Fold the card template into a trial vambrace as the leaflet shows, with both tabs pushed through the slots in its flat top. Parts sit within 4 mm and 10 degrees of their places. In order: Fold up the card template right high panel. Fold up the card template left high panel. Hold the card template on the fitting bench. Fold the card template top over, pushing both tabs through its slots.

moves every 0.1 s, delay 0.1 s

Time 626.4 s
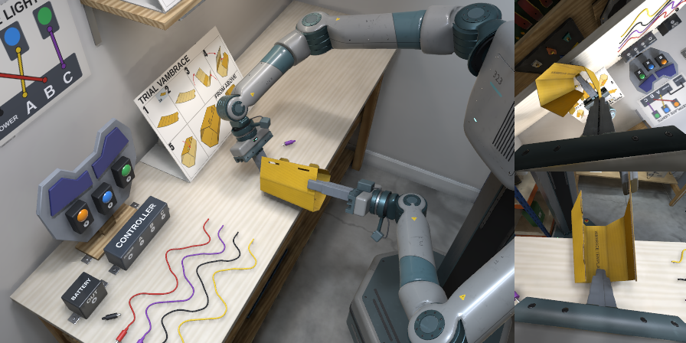C548 R513771478545583467441500419000e544690555 L535741456414518548450449430001e587714339

L515506524463503520500e471492544
L512506519467503518500e477492537
L509506514472503515500e481491530
L506505508477503512500
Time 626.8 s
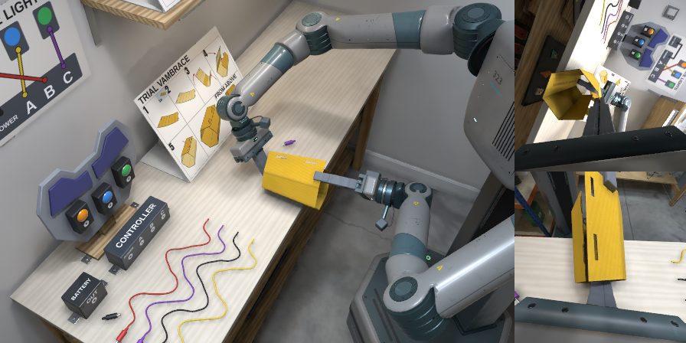C548 R513771478545583467441500419000e544690555 L540743463411516543464417458001e578712354

L504504504482503509500
L502503501486503507500
L502502500490502505500
L501501500494501503500
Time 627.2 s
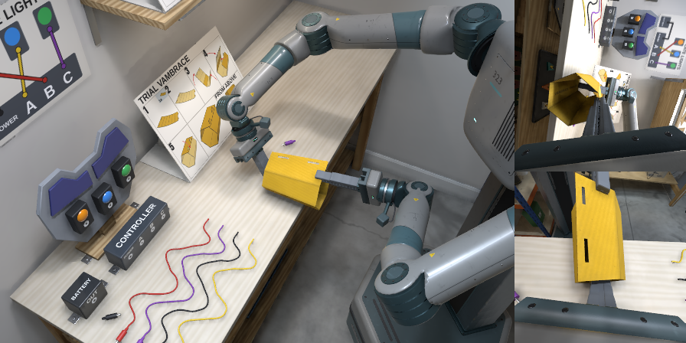C548 R513771478545583467441500419000e544690555 L541744465411516543472407477001e574710360

L501500500
hold
hold
L501500500498500501500
L502500501496501502500
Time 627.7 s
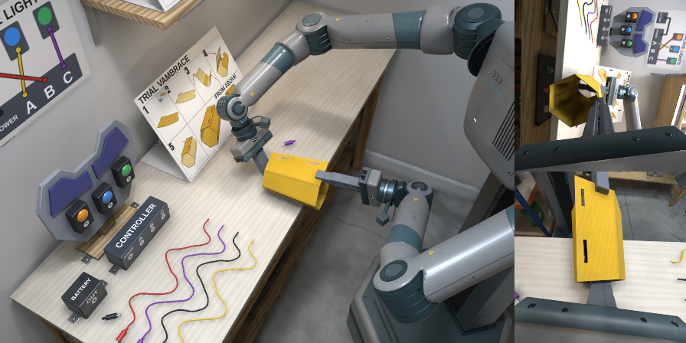C548 R513771478545583467441500419000e544690555 L541745465411516543474405481001e573709361

L502500502494501503500
L502501502493501504500
L502501501492501504500
L502501500491502505500
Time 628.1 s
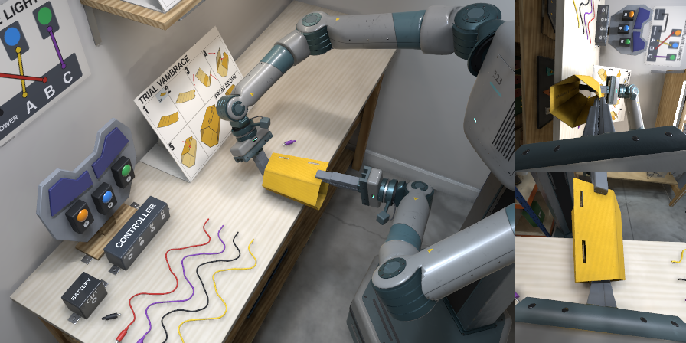C548 R513771478545583467441500419000e544690555 L541745466411516543476404486001e572708362

L501501499491502505500
L501502499491502505500e499498501
L501502499491501504500e502503498
L501502499492501504500
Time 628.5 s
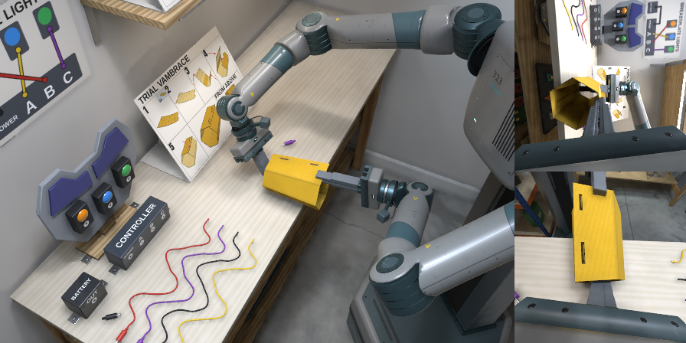C548 R513771478545583467441500419000e544690555 L541746466411515543481402496001e571707363

L501501499493501504500
L501501499493501504500
L501501500493501503500
L501501500494501503500
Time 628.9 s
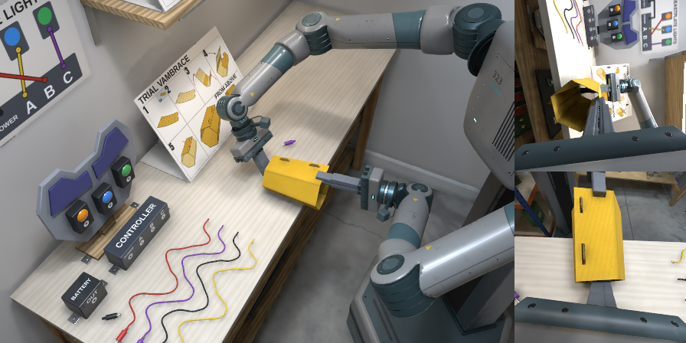C548 R513771478545583467441500419000e544690555 L541747466411515543486401504001e572708363

hold
L501500499
hold
hold
